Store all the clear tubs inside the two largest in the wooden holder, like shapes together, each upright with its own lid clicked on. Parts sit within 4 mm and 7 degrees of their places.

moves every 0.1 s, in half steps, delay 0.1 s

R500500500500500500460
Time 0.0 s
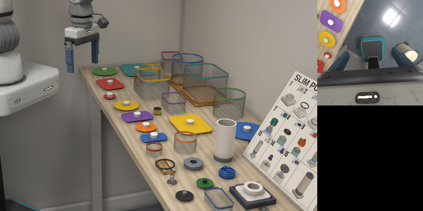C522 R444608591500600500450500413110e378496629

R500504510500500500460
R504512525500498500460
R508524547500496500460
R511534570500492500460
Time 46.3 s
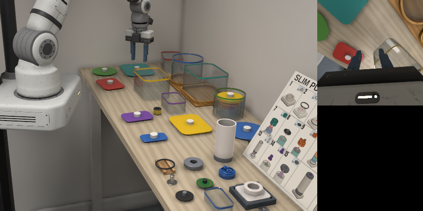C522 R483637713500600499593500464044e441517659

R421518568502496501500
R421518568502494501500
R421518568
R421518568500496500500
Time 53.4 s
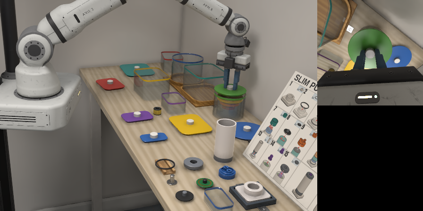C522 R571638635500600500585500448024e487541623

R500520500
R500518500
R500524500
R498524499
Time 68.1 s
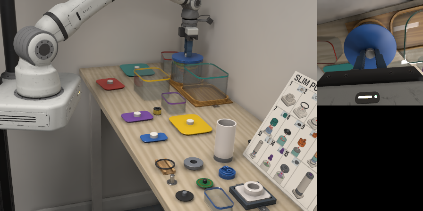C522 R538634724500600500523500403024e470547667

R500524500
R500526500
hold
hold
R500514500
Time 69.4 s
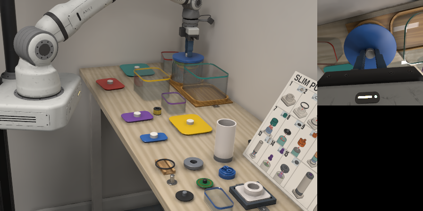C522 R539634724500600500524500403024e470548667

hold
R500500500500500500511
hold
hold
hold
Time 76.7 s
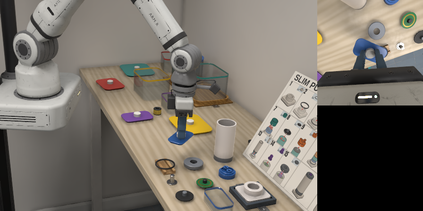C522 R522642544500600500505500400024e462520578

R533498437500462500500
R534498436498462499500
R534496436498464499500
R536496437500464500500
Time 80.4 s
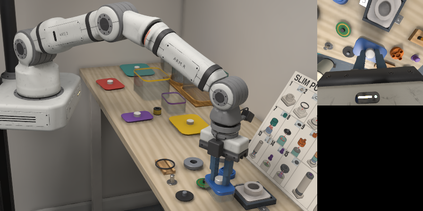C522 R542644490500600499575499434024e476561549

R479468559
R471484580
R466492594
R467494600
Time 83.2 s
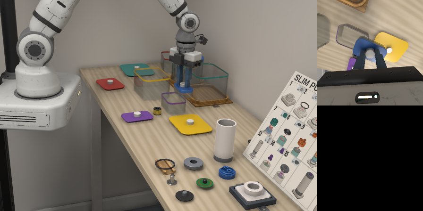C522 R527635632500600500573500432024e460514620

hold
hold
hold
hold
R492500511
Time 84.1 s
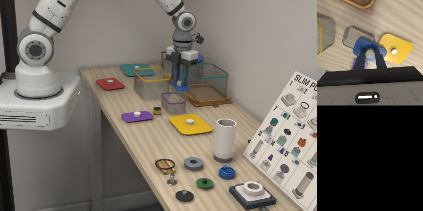C522 R524636638500600500574500433024e459513623

R483544530
R491556513
R496558505
R499548502
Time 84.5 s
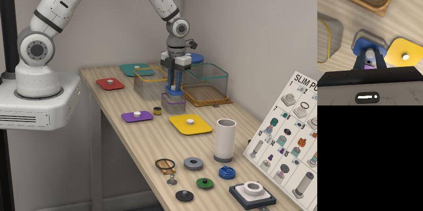C522 R520645645500600500574500433024e462516628

R500536500
R500528500
R500522500
R500510500
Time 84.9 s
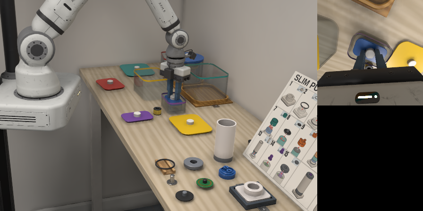C522 R520654645500600500574500433024e467521630

hold
hold
R500502500500500500511
R500500500
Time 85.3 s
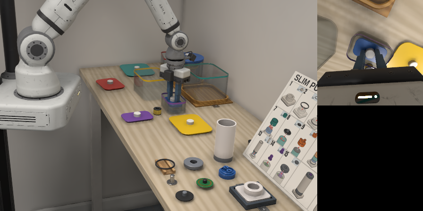C522 R520655645500600500574500433024e468521630

hold
hold
hold
hold
R498482499
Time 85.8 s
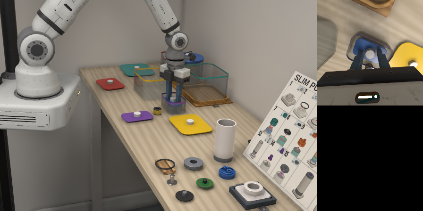C522 R520655645500600500574500433035e468521630

R495464496
R485452489500502500500
R471454479500504500500
R451470465500508500500
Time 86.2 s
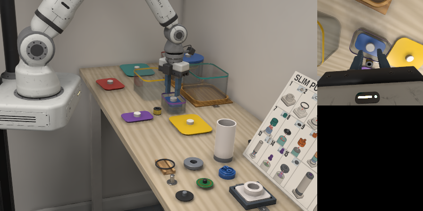C522 R516646643500600500573500432035e461515627

R434488452500512500500
R423502446499514502500
R418508443499512502509
R421510442500512500500
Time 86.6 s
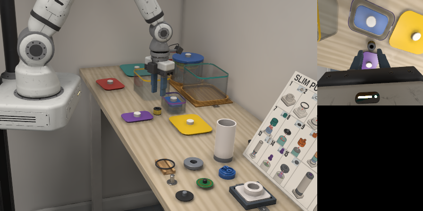C522 R500646632500600500567500425035e452509621

R426512446500512500500
R442526458500510500500
R462540475499506502500
R482544487499504502500
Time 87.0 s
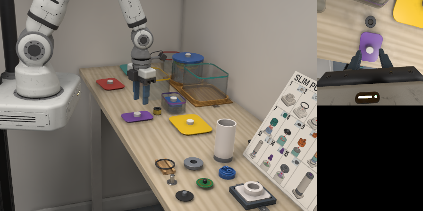C522 R488650623501600500561500421044e449507617

R494536495
R497520498
hold
R500500500
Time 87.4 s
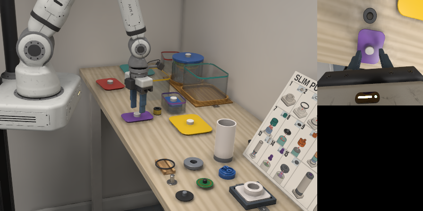C522 R487656622500600500560500420044e455510618

hold
R500502500
R497510500
R494518501
R497522500
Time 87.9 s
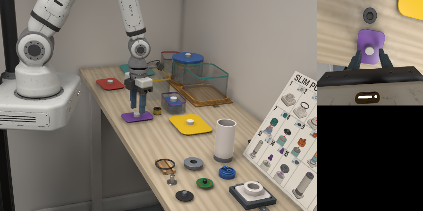C522 R486657622500600500560500420044e456511618

R500520500500500500460
R500512500500500500460
R500506500500500500460
R500502500500500500460
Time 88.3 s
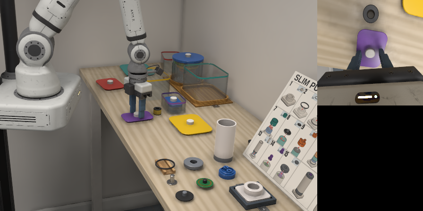C522 R486661622500600500560500420041e460513619

hold
hold
hold
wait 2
R500482500
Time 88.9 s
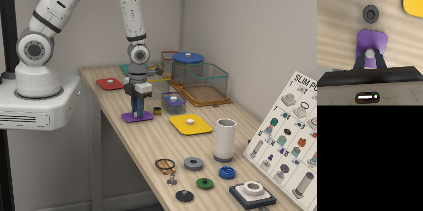C522 R486661622500600500560500420024e461514619

R500462500
R498440499500498500500
R500428500500496500500
R503438502500490500500
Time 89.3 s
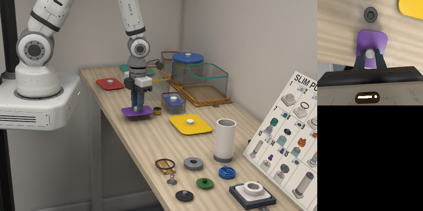C522 R486654622500600500561500421024e453509618

R506456505500482500500
R508476506500474500500
R510490507500468500500
R511496508500466500500
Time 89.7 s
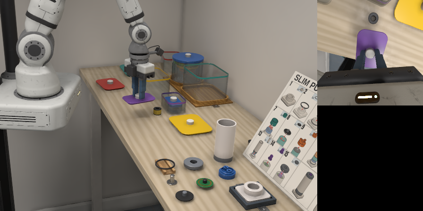C522 R487644623500600500570500429024e443504616

R511498508500464500500
R510498507500464500500
R510496507500464500500
R511496508500464500500
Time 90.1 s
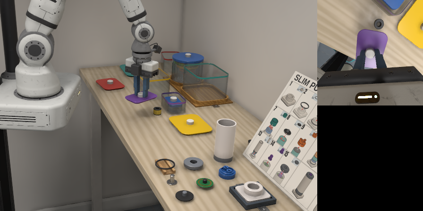C522 R490643625500600500587500450024e444504617

R511498508500464500500
R510498507502464501500
R510496507502464501500
R511496508500464500500
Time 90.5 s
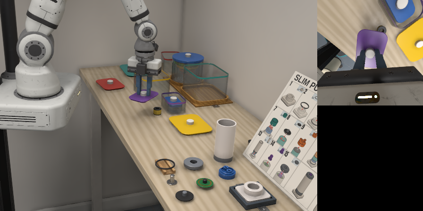C522 R492643626500600500597500476024e445505618

R511496508500464500500
R511496508500464500500
R510498507501464498500
R510498507501464498500
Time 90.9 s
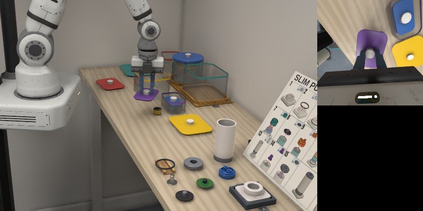C522 R494642628500600500600500503024e446505618

R511496508500466500500
R511496508500466500500
R510498507500464500500
R510498507500466500500
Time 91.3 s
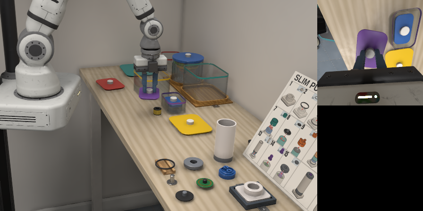C522 R497641630500600500595500530024e447506619

R511496505500470500500
R508496503500476500500
R503498502500484500500
hold
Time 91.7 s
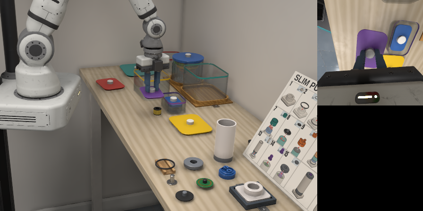C522 R499641631500600500586500551024e447506620

hold
hold
R516500512
R534502525
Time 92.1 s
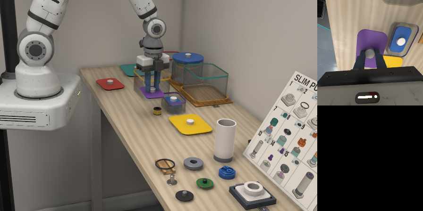C522 R499641631500600500585500553024e447506620

R556504538
R569504548
R569508548
R560516543
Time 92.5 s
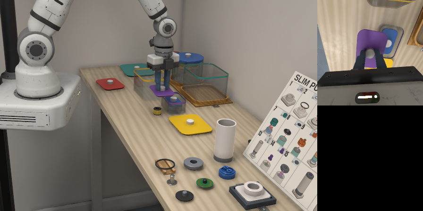C522 R510641639500600500585501553024e455510624

R542528528
R519538514
R506534505
R502526501
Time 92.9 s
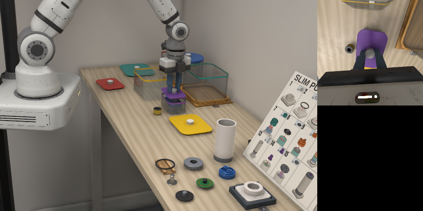C522 R519647645499600500585501553024e463517628

R500522500
R500520500
hold
R500518500
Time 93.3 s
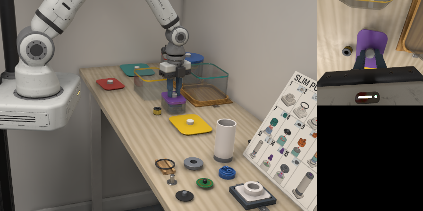C522 R520650645500600500585500553024e466519629

hold
hold
R500500500
R500478500
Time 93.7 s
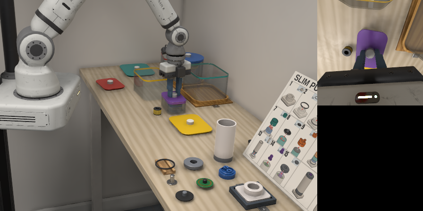C522 R520650645500600500585500553024e466519629

R500442500
R498410503
R501402518500504500500
R509408539500508500500
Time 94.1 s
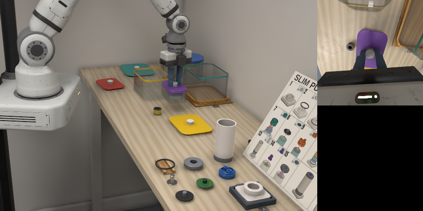C522 R520634647500600500585500552024e456512627

R515420561500514500500
R518432577500518500500
R520446588500520500500
R522458595500520500500
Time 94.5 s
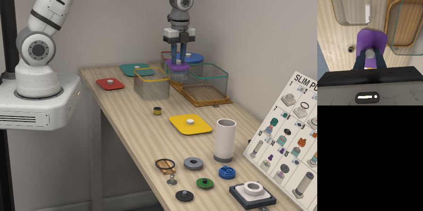C522 R523620660500600500590500543024e452510630

R523468598500520500500
R524476599502522501500
R525484602503524500500
R525488602501524498500
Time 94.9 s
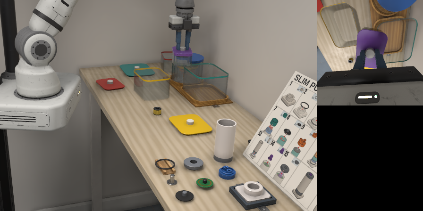C522 R529614682500600500596500528024e456515639

R524492604500522500500
R522494602500522500500
R521498597501522498500
R521500587501520498500
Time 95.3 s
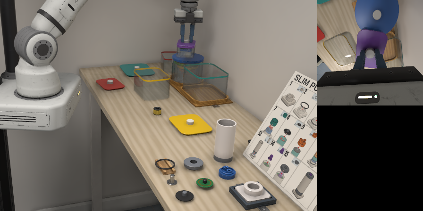C522 R534612704500600499599500510024e462525651

R516500566500514500500
R510500544500510500500
R505498521
hold
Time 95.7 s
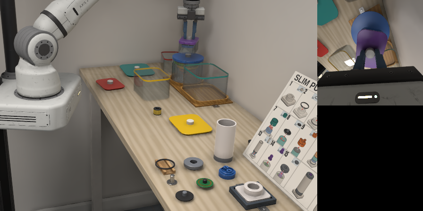C522 R538613717500600499600500500024e466536660

hold
hold
B498500496
B494500484
B491500472
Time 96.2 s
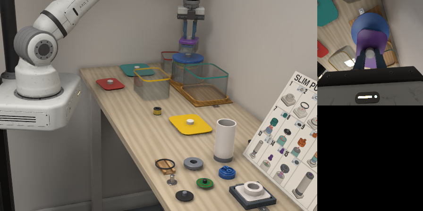C522 R538613717500600500600500500024e466537661

R500498497 B491500469
hold
R500500500 B502499494
B510499515
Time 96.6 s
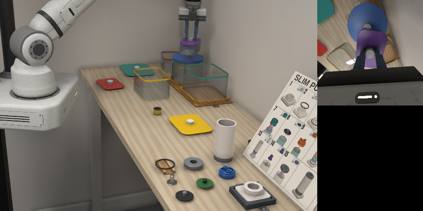C522 R539612710500600500600500496024e465537657

B516499537
R500500503 B521500560
R495500506 B526502580
B530505592
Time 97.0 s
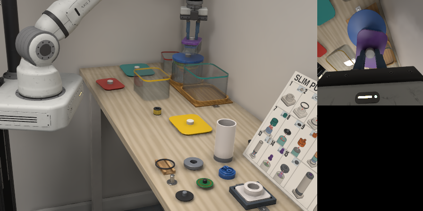C522 R539613717500600500600500501024e468537661

R500502503 B533506597
R502502501 B531506594
B529508586
B526512567
